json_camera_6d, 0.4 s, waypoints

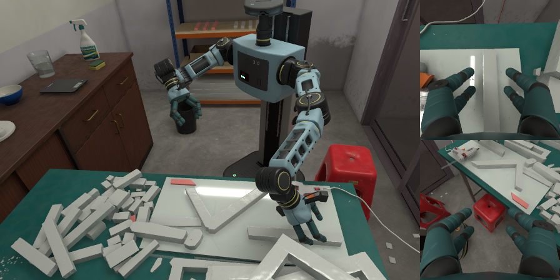R -80 -87 1045, 45 89 -4, -82 39 -42, 59, tips 19 -38 131, 19 38 131, -19 37 131, -19 -38 131. L 294 250 748, 62 68 39, -18 61 -77, 51, tips 19 34 131, 19 -34 131, -19 -34 131, -19 34 131. Camera 734, -8 -79 -60
{"right": {"position": [-0.080, -0.087, 1.045], "rotation": [0.356, -0.221, -0.908, -0.820, 0.393, -0.417], "gripper": 0.059, "thumb": [0.019, -0.038, 0.131], "index": [0.019, 0.038, 0.131], "middle": [-0.019, 0.037, 0.131], "ring": [-0.019, -0.038, 0.131]}, "left": {"position": [0.294, 0.250, 0.748], "rotation": [0.765, -0.410, -0.497, -0.175, 0.609, -0.773], "gripper": 0.051, "thumb": [0.019, 0.034, 0.131], "index": [0.019, -0.034, 0.131], "middle": [-0.019, -0.034, 0.131], "ring": [-0.019, 0.034, 0.131]}}

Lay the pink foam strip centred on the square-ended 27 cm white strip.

{"right": {"position": [-0.080, -0.087, 1.045], "rotation": [0.356, -0.221, -0.908, -0.820, 0.393, -0.417], "gripper": 0.059, "thumb": [0.019, -0.037, 0.131], "index": [0.019, 0.038, 0.131], "middle": [-0.019, 0.038, 0.131], "ring": [-0.019, -0.038, 0.131]}, "left": {"position": [0.264, 0.201, 0.717], "rotation": [0.733, -0.332, -0.594, -0.326, 0.595, -0.735], "gripper": 0.052, "thumb": [0.019, 0.034, 0.131], "index": [0.019, -0.034, 0.131], "middle": [-0.019, -0.034, 0.131], "ring": [-0.019, 0.035, 0.131]}}
